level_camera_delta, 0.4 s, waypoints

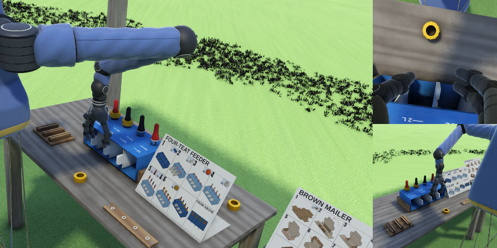R -289 921 1651, 0 100 0, -77 0 63, 74, tips 0 -49 176, 15 48 178, -15 47 178. Base. Camera 1093, 6 43 90, 99 -14 0

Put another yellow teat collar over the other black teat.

R456579415500445500501t500499500m500501500 B500500500
